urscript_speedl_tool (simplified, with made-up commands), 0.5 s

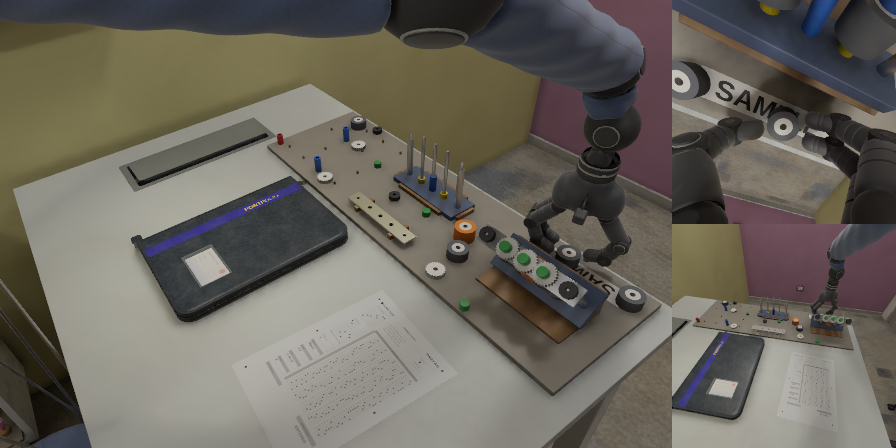R 383 671 672, -1 100 1, -82 -1 57, 46, tips 0 -35 158, 15 33 160, -15 33 160. Base. Camera 705, -4 65 76, 100 7 0

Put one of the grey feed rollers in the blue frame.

speedl(in_tool([0.000, -0.001, 0.026, 0.00, 0.00, 0.00]), a=5)
rq_move(179)
set_thumb([0.000, 0.000, 0.000])
set_index([0.000, 0.000, 0.000])
set_middle([0.000, 0.000, 0.000])
set_base([0.000, 0.000, 0.000])
